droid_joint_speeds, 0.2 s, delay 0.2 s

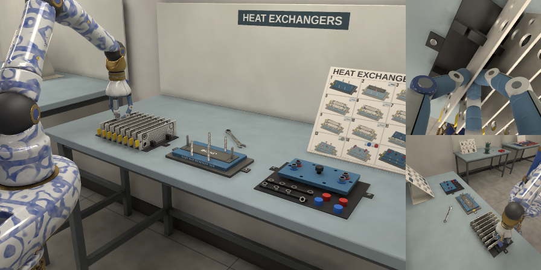R joints -12 36 -21 94 15 53 98, 556 -28 58, 0 0 -100, -39 -92 0, 2, tips 0 -12 147, 8 4 146, -5 4 147. Torso joints 504. Base. Camera -675 -660 496, 91 23 -35, 24 -97 -1

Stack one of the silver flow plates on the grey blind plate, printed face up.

[-0.01, -0.06, -0.02, -0.03, -0.03, 0.08, 0.02, 0.85, 0.000, 0.000, 0.000, 0.000, 0.000, 0.000, 0.000, 0.000, 0.000, 0.000, 0.000, 0.000, 0.00]
